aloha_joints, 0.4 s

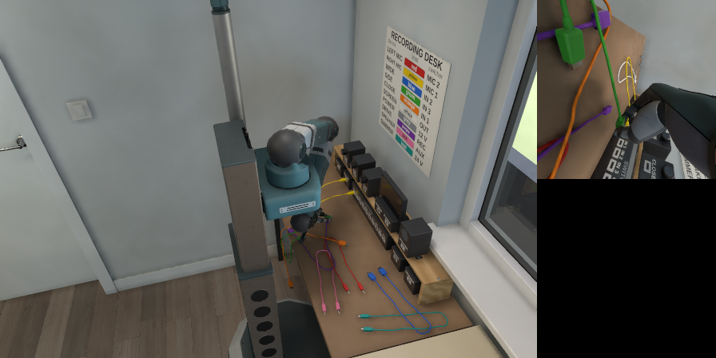R joints -51 103 127 -112 -66, 247 191 57, 80 11 -59, -13 99 1, 7, tips 13 30 125, 15 60 127, 7 45 62. Torso joints 804. Base. Camera -148 -997 1219, 11 79 -60, 97 -21 -9
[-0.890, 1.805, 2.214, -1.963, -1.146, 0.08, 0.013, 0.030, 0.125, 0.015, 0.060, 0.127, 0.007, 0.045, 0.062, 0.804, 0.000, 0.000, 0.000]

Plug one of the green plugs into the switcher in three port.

[-0.890, 1.805, 2.215, -1.964, -1.146, 0.00, 0.016, 0.043, 0.122, 0.018, 0.046, 0.122, 0.007, 0.045, 0.062, 0.804, 0.017, 0.000, 0.000]
